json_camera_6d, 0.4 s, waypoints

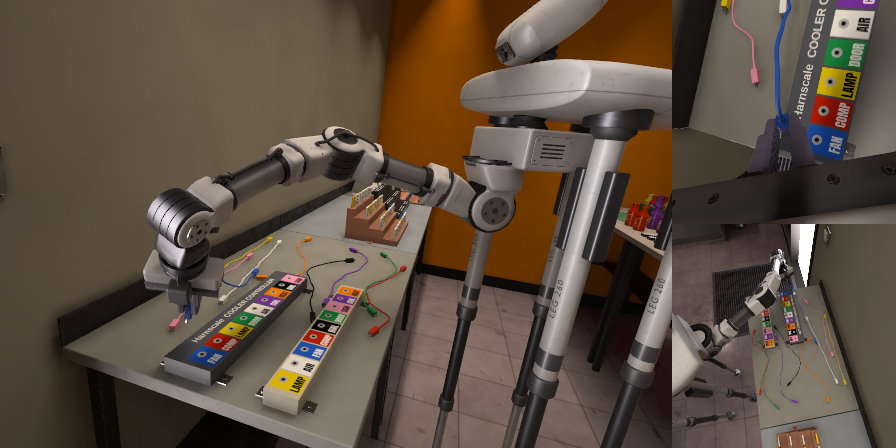R -264 146 636, -24 69 68, 97 17 17, 13. Base. Camera 449, 8 -96 -27
{"arm": {"position": [-0.264, 0.146, 0.636], "rotation": [-0.004, -0.703, 0.711, 0.972, 0.165, 0.169], "gripper": 0.013}, "base": [0.000, 0.000, 0.000]}

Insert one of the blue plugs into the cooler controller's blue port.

{"arm": {"position": [-0.228, 0.171, 0.599], "rotation": [-0.078, -0.850, 0.522, 0.983, 0.023, 0.184], "gripper": 0.010}, "base": [0.000, 0.000, 0.000]}
